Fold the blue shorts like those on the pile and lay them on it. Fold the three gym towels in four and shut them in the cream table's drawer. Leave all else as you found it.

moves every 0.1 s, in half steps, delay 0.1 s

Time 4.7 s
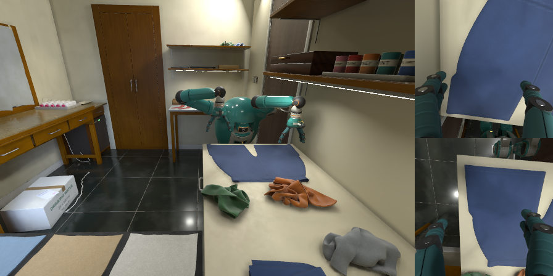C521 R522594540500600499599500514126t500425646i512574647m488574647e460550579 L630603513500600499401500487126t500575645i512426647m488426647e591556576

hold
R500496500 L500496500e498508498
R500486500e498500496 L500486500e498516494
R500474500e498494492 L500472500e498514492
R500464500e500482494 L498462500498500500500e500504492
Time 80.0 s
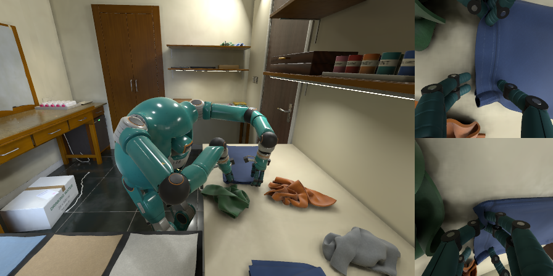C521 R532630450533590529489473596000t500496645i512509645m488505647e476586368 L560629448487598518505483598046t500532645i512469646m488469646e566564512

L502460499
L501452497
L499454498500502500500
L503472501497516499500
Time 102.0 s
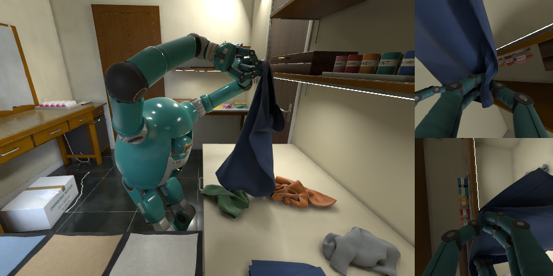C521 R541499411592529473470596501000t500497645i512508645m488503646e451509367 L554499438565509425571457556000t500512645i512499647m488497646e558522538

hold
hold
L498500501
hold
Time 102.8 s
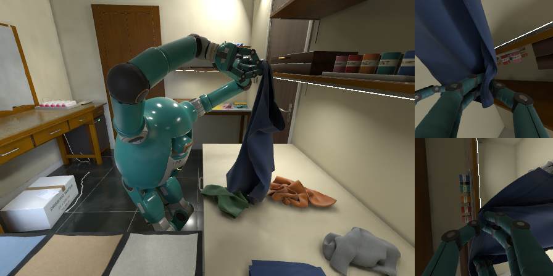C521 R543499414593528475471596500000t500497645i512508645m488503646e452510368 L554499442568508427568457559000t500512645i512499647m488497646e556521540

B469508552
B464509561
B460510568
B457510572
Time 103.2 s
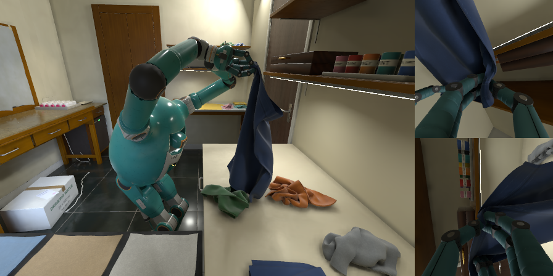C521 R542499443596528491472596495000t500497645i512508645m488503646e460510380 L550498472579508439558457569000t500512645i512499647m488497646e538521566

B457510573
B458509572
B461509567
B466508558
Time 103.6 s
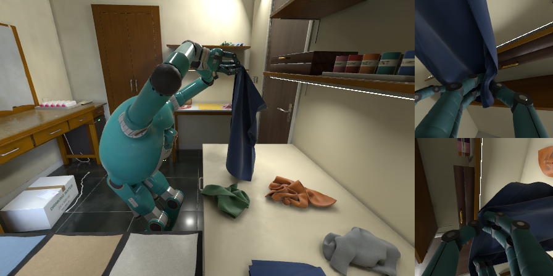C521 R535499479595528512474596489000t500497645i512508645m488503646e469510400 L535498509590508458541457580000t500512645i512499647m488497646e504522598

B473507548
B480505535
B488503522
hold
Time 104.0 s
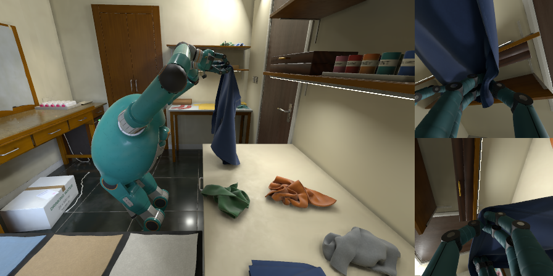C521 R527499499593528524475596485000t500497645i512508645m488503646e472510415 L524498529595508469531457585000t500512645i512499647m488498646e477522616

hold
hold
L500500500500500500500
hold
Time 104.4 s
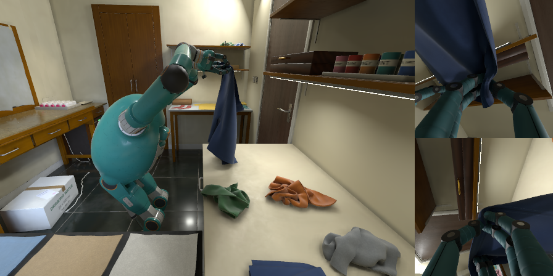C521 R527499500593528525475596485000t500497645i512508645m488503646e473510416 L524499530595508471530457585000t500512645i512499647m488498646e475522617

hold
L500498502
hold
hold
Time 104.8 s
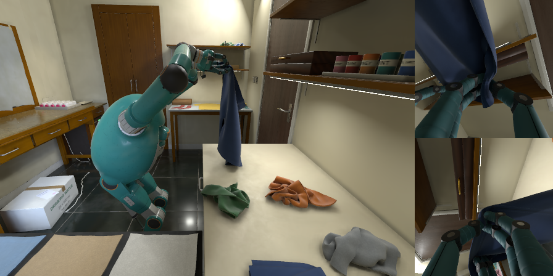C521 R527499500593528525475596485000t500497645i512508645m488503646e473510416 L523498530595508470530457585000t500512645i512499647m488498646e475522617

L498500500
R500500500
R500500500 E500499
E495485
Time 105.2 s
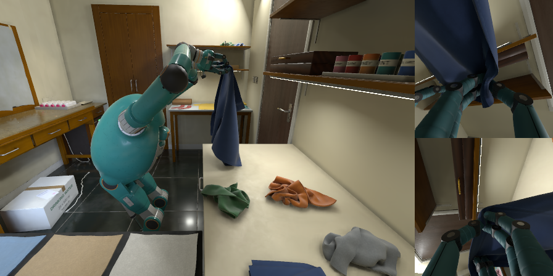C521 R527499501593528525475596485000t500497645i512508645m488503646e473510416 L523499530595508471530457585000t500512645i512499647m488498646e475522617

E487460
E480438
E478434
E484452
